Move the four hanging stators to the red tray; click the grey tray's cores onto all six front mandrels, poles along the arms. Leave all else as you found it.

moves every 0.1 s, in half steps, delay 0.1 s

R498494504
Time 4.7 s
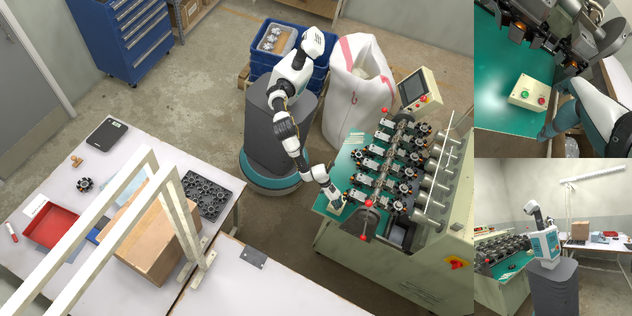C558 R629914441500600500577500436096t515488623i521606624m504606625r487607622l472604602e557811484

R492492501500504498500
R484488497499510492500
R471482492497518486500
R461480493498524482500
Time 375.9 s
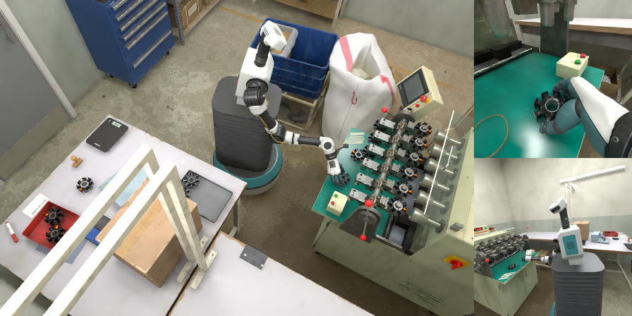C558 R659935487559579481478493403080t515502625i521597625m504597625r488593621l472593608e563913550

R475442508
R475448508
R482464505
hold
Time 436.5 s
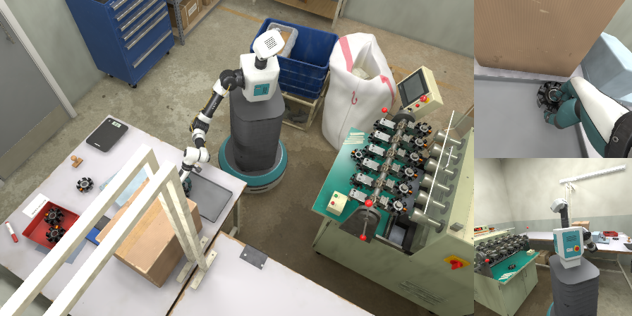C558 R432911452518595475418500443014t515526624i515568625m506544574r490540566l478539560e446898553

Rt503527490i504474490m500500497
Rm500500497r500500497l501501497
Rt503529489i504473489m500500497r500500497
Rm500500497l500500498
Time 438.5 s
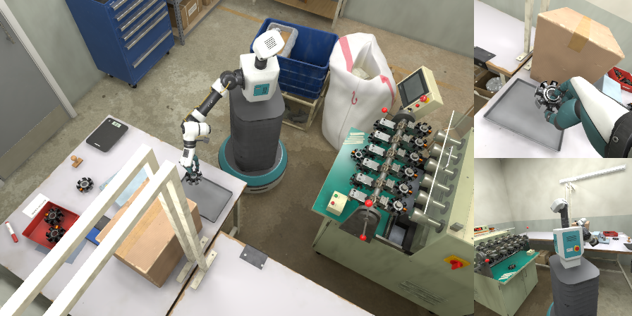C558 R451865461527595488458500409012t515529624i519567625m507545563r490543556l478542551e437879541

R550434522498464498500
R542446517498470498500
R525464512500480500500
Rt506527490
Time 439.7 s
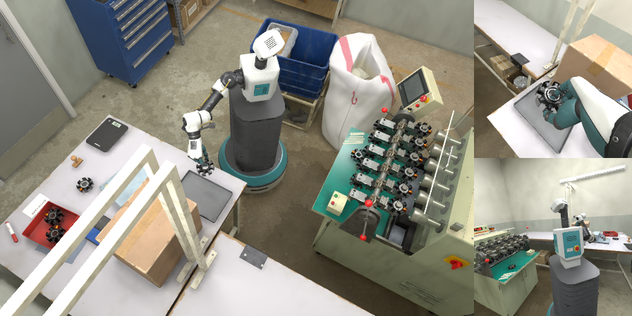C558 R465853463530595496485500401012t519529624i519567625m507545563r490543556l478542551e442874531

B508501549
B510501558
B511501566
B512501573
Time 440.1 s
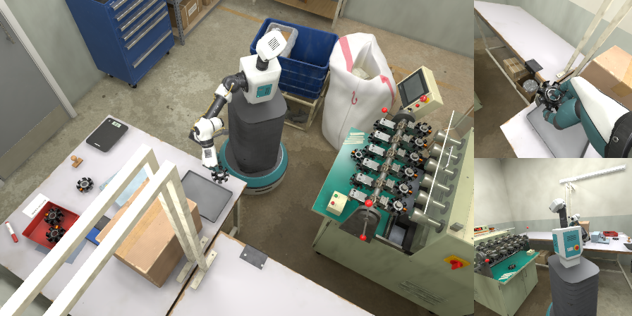C558 R488853451530595500500501400012t519529624i519567625m507545563r490543556l478542551e457874514

B512501578
B512501581
B513501584
B513501583
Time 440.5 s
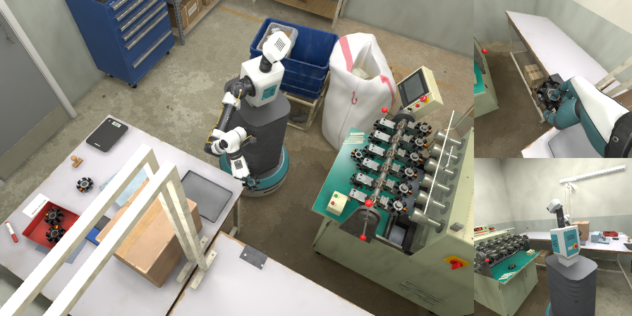C558 R527853440530595507522501403012t519529624i519567625m507545563r490543556l478542551e483874494

B513501581
B513501579
B512501573
B510501566
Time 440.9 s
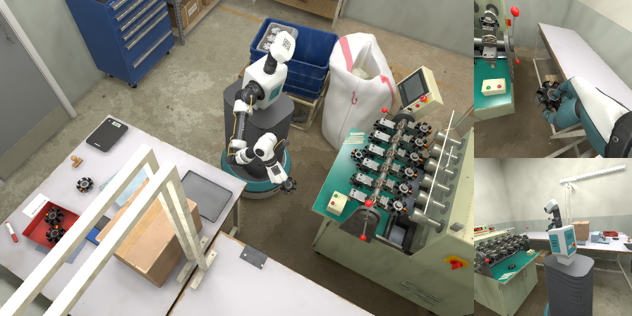C558 R568853437527595514544501410012t519529624i519567625m507545563r490543556l478542551e512874480

R498494504498500498500 B509501561
B508501551
B507500541
B505500529
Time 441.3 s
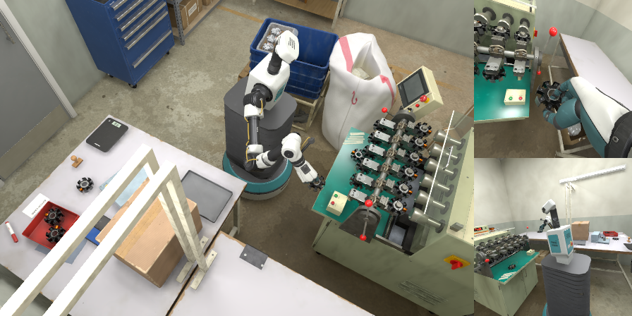C558 R597853442525595518558500419012t519529624i519567625m507545563r490543556l478542551e532874475

R498494502 B503500519
hold
hold
hold
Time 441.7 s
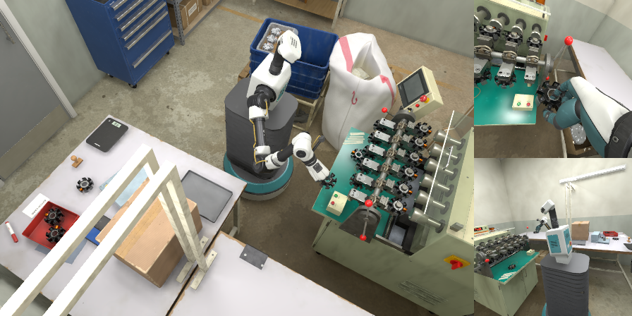C558 R605853444524595519562500421012t519529624i519567625m507545563r490543556l478542551e536874474

hold
hold
hold
hold
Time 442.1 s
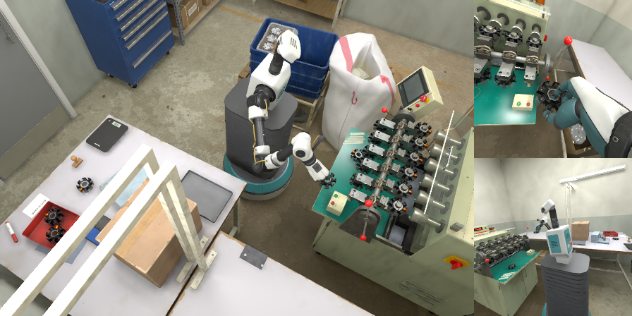C558 R604853444524595519562500421012t519529624i519567625m507545563r490543556l478542551e537874474

Rt504527490i501470487
hold
hold
Ri504472489
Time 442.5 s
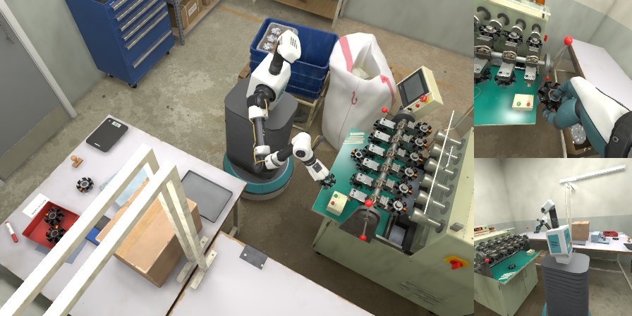C558 R604853444524595519562500421012t522529624i516566625m507545563r490543556l478542551e537874474

R500498504
R507512511t497526490
R516532519498500500500
R529556530
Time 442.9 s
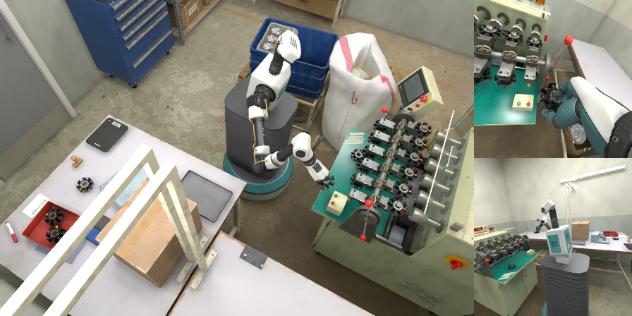C558 R605855445524595519562500421011t523529624i515566625m507545563r490543556l478542551e536876475

R537574537496502500500t496526490i505472488
R546584540496504500500
R551578534496508500500
R564556519496516502500i499470486
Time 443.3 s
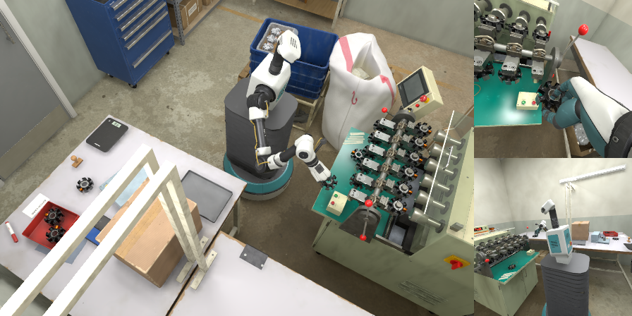C558 R613871451524596516560499420011t517529624i523566626m507545563r490543556l478542551e545891486

R577534504496524502500
R587502489494532502500t509525490i499470486
R590478474494538502500t507527490i504471488
R588462467494538501500
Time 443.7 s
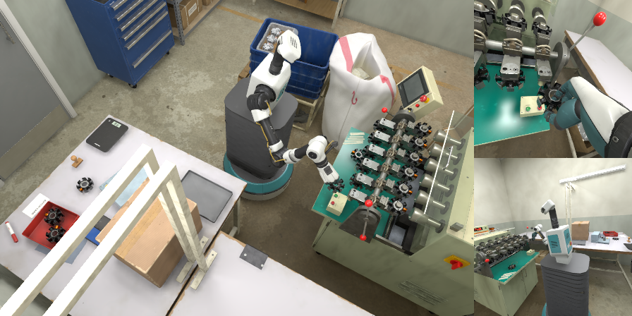C558 R629877450525596510545498411012t519528624i515566625m507545563r490543556l478542551e574893503

R581462465494534501500t499527490
R571478466496524500500
R560498469496514500500
R540512477
